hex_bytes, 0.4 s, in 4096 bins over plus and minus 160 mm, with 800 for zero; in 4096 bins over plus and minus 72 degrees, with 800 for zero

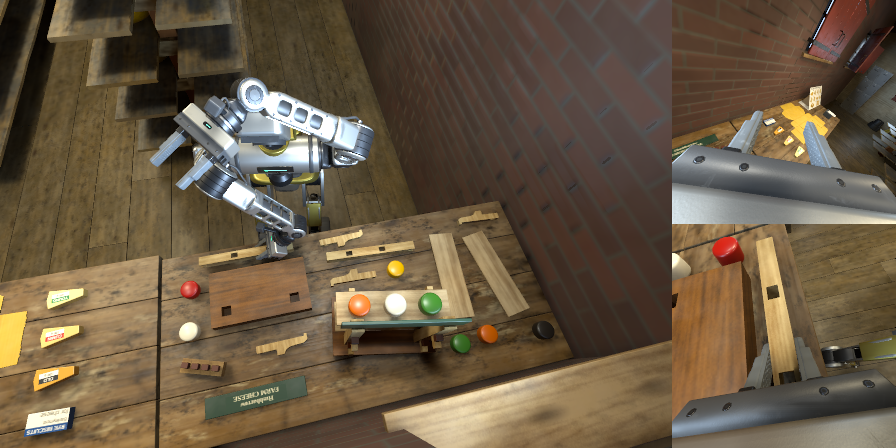R -226 1084 409, -67 73 -14, -21 0 98, 30. L -287 516 352, -65 22 -72, -76 -19 63, 57. Base. Camera 1119, 4 90 43, 100 -4 0

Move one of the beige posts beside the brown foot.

7DC7F7836800800800FFF8008008008008008007A2800800800
